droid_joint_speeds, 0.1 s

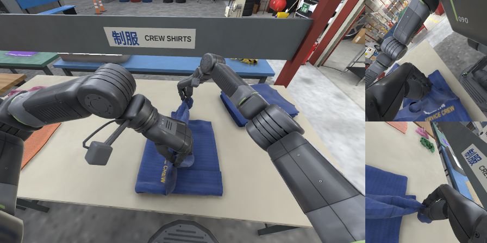R joints 80 -2 -55 35 74 -68 -38, 651 43 913, 0 0 -100, 42 91 0, 0, tips 15 37 126, 21 53 126, 5 52 126, -12 48 122, -28 49 109. L joints 86 43 -66 134 99 -71 1, 278 43 1017, 0 0 -100, 1 100 0, 0, tips 14 -40 124, 23 -51 126, 3 -51 126, -13 -48 121, -27 -49 109. Torso joints 265. Base. Head 5 44. Camera 107 8 1353, 67 6 -74, 9 -100 0

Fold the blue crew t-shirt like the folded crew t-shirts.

[0.01, -0.02, 0.00, -0.02, 0.00, 0.00, 0.00, 1.00, 0.000, 0.000, 0.000, 0.000, 0.000, 0.000, 0.000, 0.000, 0.000, 0.000, 0.000, 0.000, 0.000, 0.000, 0.000, -0.01, 0.02, 0.01, 0.01, 0.01, 0.00, -0.02, 1.00, 0.000, 0.000, 0.000, 0.000, 0.000, 0.000, 0.000, 0.000, 0.000, 0.000, 0.000, 0.000, 0.000, 0.000, 0.000, 0.000, 0.001, 0.022, 0.00, 0.00, 0.00]
